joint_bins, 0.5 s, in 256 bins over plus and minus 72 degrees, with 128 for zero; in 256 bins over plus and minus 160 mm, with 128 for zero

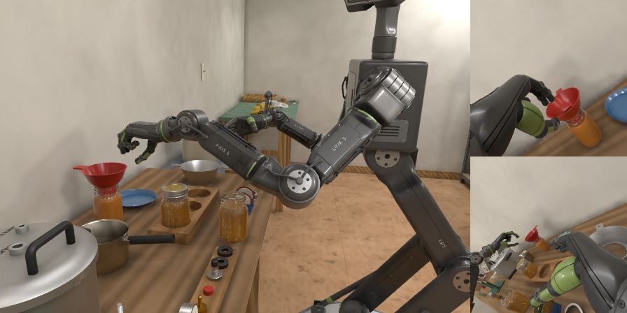R joints 7 22 4 113 -97 58 -143, 463 -125 227, 0 99 -16, 100 0 -1, 96, tips 15 -12 123, 21 106 124, 4 106 125, -13 107 122, -28 104 102. L joints 42 31 -18 86 34 -47 6, 689 267 229, 55 -10 -83, -82 15 -56, 30, tips 15 -24 124, 24 -69 125, 6 -69 125, -10 -40 66, -21 -39 60. Torso joints 427. Base. Camera 231 1159 500, 18 -94 -27, -98 -19 1

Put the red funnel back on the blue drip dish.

128 128 128 128 128 128 128 255 128 128 128 128 128 128 128 128 128 128 128 128 128 128 128 129 125 126 118 128 137 124 80 128 128 128 128 128 128 128 128 128 128 128 128 128 128 128 128 128 128 128
